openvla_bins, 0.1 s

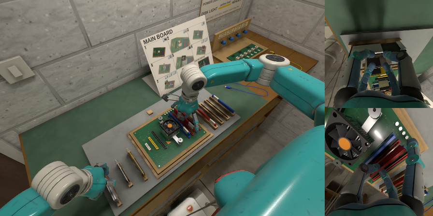R 93 42 691, -3 65 76, 80 -44 40, 0, tips 0 -5 122, 78 0 121, 0 7 122, -76 0 122. L -189 235 528, 10 38 92, -98 -10 15, 29, tips 0 21 123, 21 0 123, 0 -21 123, -21 0 123. Base. Camera 1521, -2 -61 -79

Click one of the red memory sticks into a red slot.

127 129 128 129 128 128 0 128 128 128 128 128 128 128 128 128 128 128 128 128 128 128 128 128 128 59 128 128 128 128 128 128 128 128 128 128 128 128 128 128 128
